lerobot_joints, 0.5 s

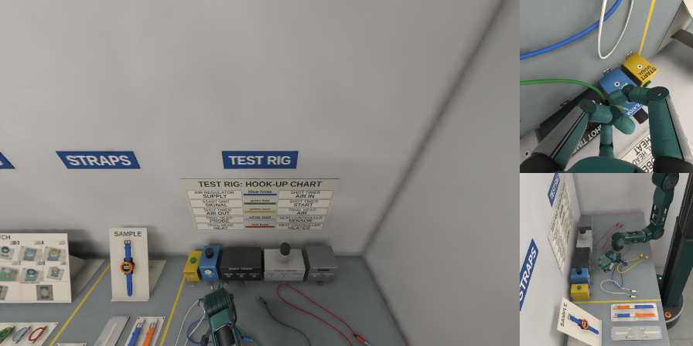R joints -26 -4 112 -3 -102 -12, 428 178 884, 61 39 -69, 53 45 72, 20, tips 0 30 106, 10 6 134, -11 7 134. Torso joints 753. Base. Head 0 33. Camera 119 0 1668, 84 0 -55, 0 -100 0
{"j1.pos": -25.8, "j2.pos": -3.7, "j3.pos": 112.2, "j4.pos": -2.6, "j5.pos": -101.6, "j6.pos": -11.5, "grip.pos": 14, "thumb_x.pos": 0.0, "thumb_y.pos": 29.8, "thumb_z.pos": 105.7, "index_x.pos": 10.5, "index_y.pos": 6.0, "index_z.pos": 133.5, "middle_x.pos": -11.4, "middle_y.pos": 6.6, "middle_z.pos": 133.7, "t1.pos": 752.9, "forward.pos": 0.0, "left.pos": 0.0, "turn_left.pos": 0.0, "pan.pos": 0.0, "tilt.pos": 33.2}

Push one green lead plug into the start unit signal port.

{"j1.pos": -41.3, "j2.pos": 7.1, "j3.pos": 98.5, "j4.pos": 0.1, "j5.pos": -100.2, "j6.pos": 25.9, "grip.pos": 3, "thumb_x.pos": 0.0, "thumb_y.pos": 29.8, "thumb_z.pos": 105.6, "index_x.pos": -5.0, "index_y.pos": -2.7, "index_z.pos": 119.3, "middle_x.pos": 4.4, "middle_y.pos": -2.3, "middle_z.pos": 119.5, "t1.pos": 752.9, "forward.pos": 0.0, "left.pos": 0.0, "turn_left.pos": 0.0, "pan.pos": -0.1, "tilt.pos": 33.2}
